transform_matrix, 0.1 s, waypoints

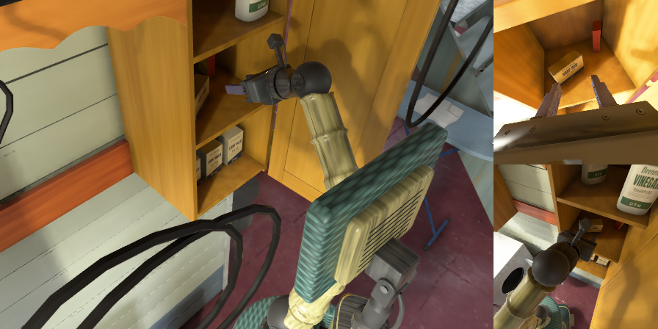R 300 -277 1791, 74 -45 -50, -52 -85 1, 53. Camera 93 529 2366, 15 -69 -71, -96 -28 6
matrix: 0.433 -0.519 0.737 0.300 -0.257 -0.855 -0.451 -0.277 0.864 0.006 -0.504 1.791; gripper: 0.053

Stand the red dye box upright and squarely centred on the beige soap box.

matrix: 0.455 -0.503 0.735 0.321 -0.260 -0.864 -0.431 -0.306 0.852 0.005 -0.524 1.783
